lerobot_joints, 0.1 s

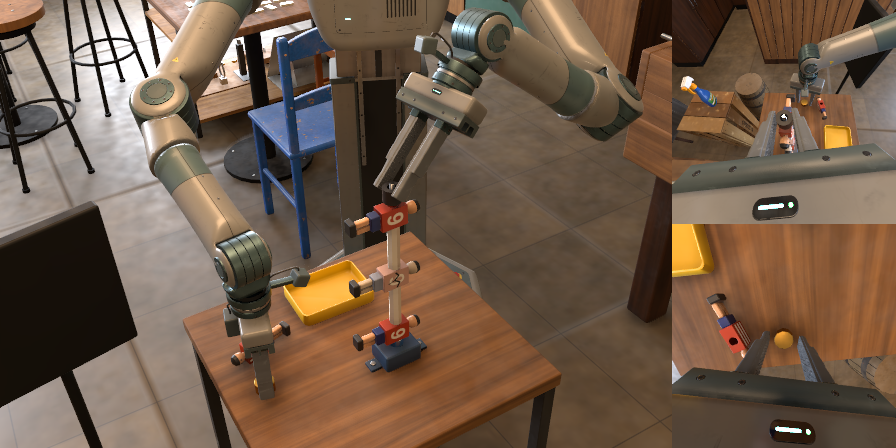R joints 69 25 -90 56 -102 72 -69, 737 -244 27, 0 0 -100, 98 21 0, 52. L joints 59 21 -44 110 -125 84 14, 677 -16 360, 44 -55 -70, -78 -63 0, 28. Torso joints 765. Base. Camera 1607 -67 978, -81 -3 -59, 1 100 -6
{"right_j1.pos": 69.2, "right_j2.pos": 24.9, "right_j3.pos": -89.7, "right_j4.pos": 56.2, "right_j5.pos": -101.6, "right_j6.pos": 72.3, "right_j7.pos": -69.0, "right_grip.pos": 41, "left_j1.pos": 58.6, "left_j2.pos": 21.1, "left_j3.pos": -44.4, "left_j4.pos": 110.1, "left_j5.pos": -124.8, "left_j6.pos": 84.1, "left_j7.pos": 14.3, "left_grip.pos": 22, "t1.pos": 764.6, "forward.pos": 0.0, "left.pos": 0.0, "turn_left.pos": 0.0}

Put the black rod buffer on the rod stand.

{"right_j1.pos": 72.2, "right_j2.pos": 27.1, "right_j3.pos": -88.4, "right_j4.pos": 60.8, "right_j5.pos": -99.2, "right_j6.pos": 76.1, "right_j7.pos": -68.5, "right_grip.pos": 41, "left_j1.pos": 63.2, "left_j2.pos": 21.2, "left_j3.pos": -42.3, "left_j4.pos": 110.7, "left_j5.pos": -121.0, "left_j6.pos": 87.8, "left_j7.pos": 16.0, "left_grip.pos": 0, "t1.pos": 765.1, "forward.pos": 0.0, "left.pos": -0.2, "turn_left.pos": 0.0}
